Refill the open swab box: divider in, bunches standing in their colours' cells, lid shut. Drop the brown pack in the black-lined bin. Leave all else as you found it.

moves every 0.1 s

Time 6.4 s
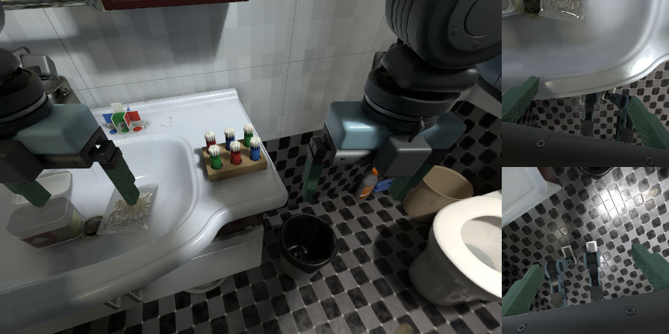C546 R534562295501600500600499503110e608520282 L445562293500600499600500502110e375519263 E499546

hold
B501499500
B502496501
B504492502
B507487503
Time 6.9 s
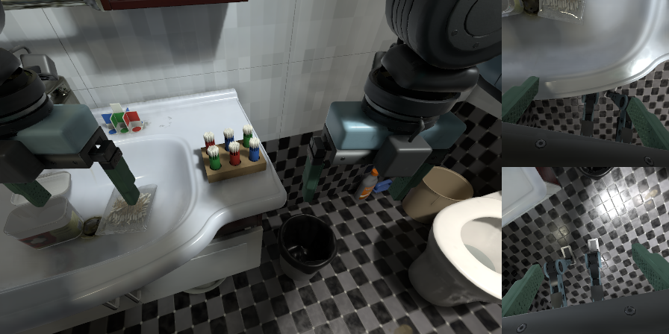C546 R534562295501600500600499503110e609520282 L445562293500600499600500502110e376519263 E499546

B509483504
B511480505
B512477506
B514473506
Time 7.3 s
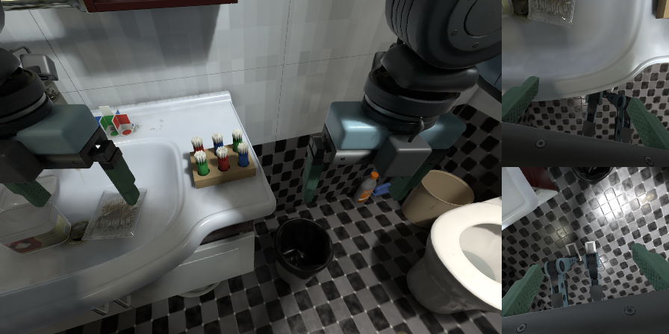C546 R534562295501600500600499503110e609520282 L445562293500600499600500502110e375519263 E499546

B516471507
B517468508
B518466508
B519464509
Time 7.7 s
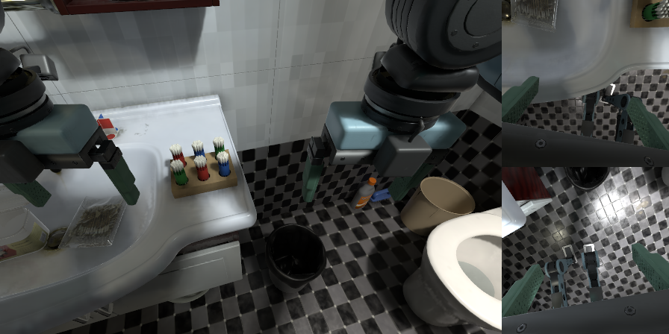C546 R534562295501600500600499503110e609520282 L445562293500600499600500502110e375519263 E499546

B520463509
B521462509
B521462509
B521462510
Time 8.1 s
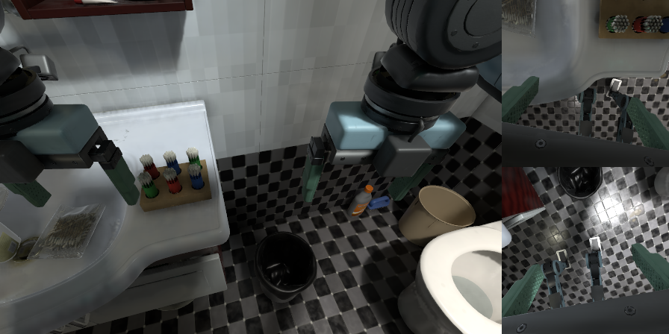C546 R534562295501600500600499503110e609520282 L445562293500600499600500502110e375519263 E499546

B520462509
B519464509
B519465508
B518467508
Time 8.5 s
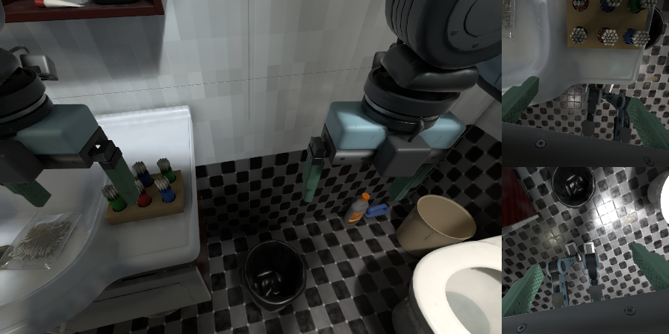C546 R534562295501600500600499503110e608520282 L445562293500600499600500502110e375519263 E499546

B517469508
B515471507
B514474506
B512478505
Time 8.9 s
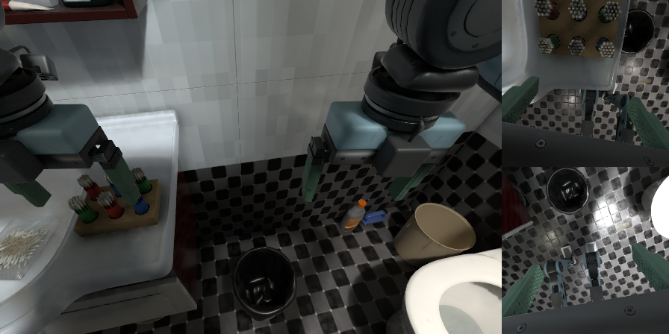C546 R534562295501600500600499503110e608520282 L445562293500600499600500502110e375519263 E499546

B510482505
B508485504
B506489503
B504493501
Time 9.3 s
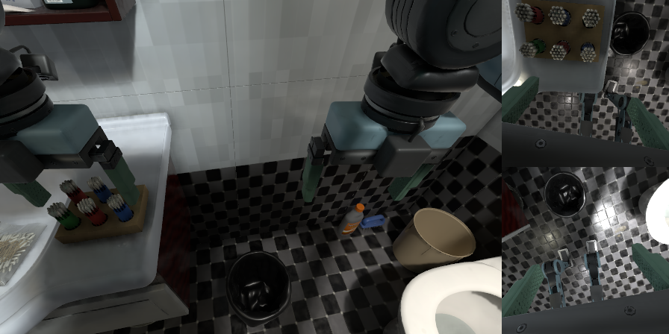C546 R534562295501600500600499503110e608520282 L445562293500600499600500502110e375519263 E499546

hold
hold
hold
E506499
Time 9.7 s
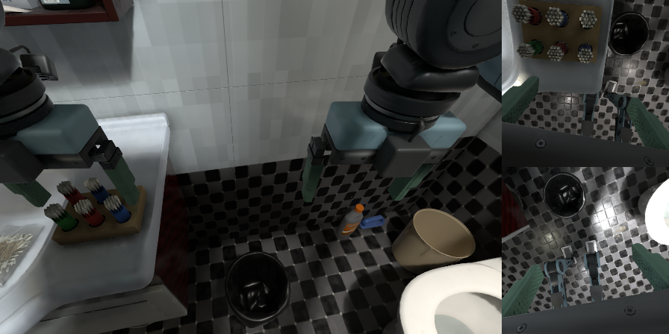C546 R534562295501600500600499503110e609520282 L445562293500600499600500502110e375519263 E499546

E526496
E557490
E592484
E621479
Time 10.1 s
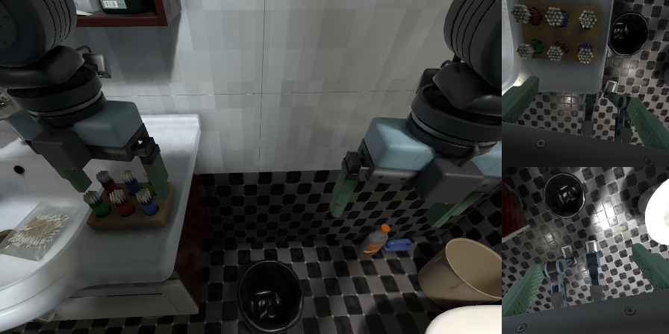C544 R546563287501600500599499483110e617521260 L459563302500600499599500483110e384520286 E510544

E638477
E642476
E633478
E610481
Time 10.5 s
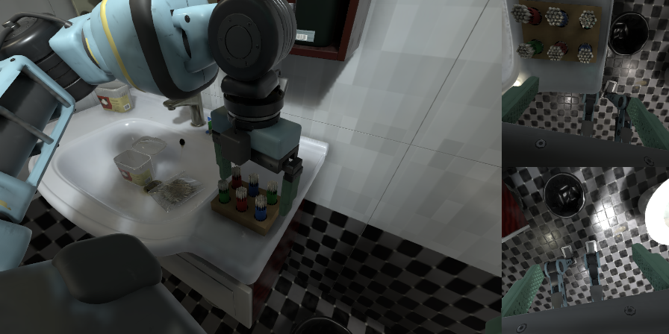C538 R570565250501600500573499431110e614523188 L506565311499600500572500431110e435522340 E544539

E577487
hold
hold
hold
